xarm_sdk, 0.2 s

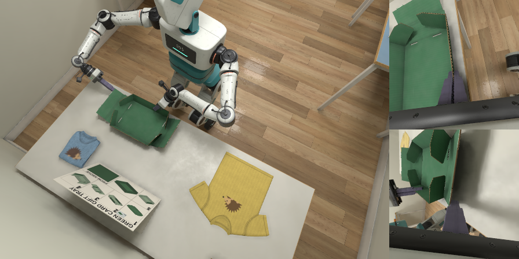R 474 -275 48, -13 75 -65, 10 -64 -76, 0. L 402 -4 36, 32 -45 -83, -95 -16 -28, 2. Base. Camera 748 524 1196, -30 -20 -93, -60 80 3
right.set_servo_cartesian([473.8, -274.9, 48.4, -130.3, 0.1, 9.4])
right.set_gripper_position(0)
left.set_servo_cartesian([402.2, -3.9, 35.7, -161.3, -28.6, -89.7])
left.set_gripper_position(14)
base.move(0.0, 0.0, 0.0)

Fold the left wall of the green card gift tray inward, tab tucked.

right.set_servo_cartesian([472.6, -265.0, 64.4, -130.2, 0.2, 9.4])
right.set_gripper_position(93)
left.set_servo_cartesian([402.3, -3.9, 32.8, -161.6, -28.4, -89.6])
left.set_gripper_position(0)
base.move(0.1, 0.0, 0.0)
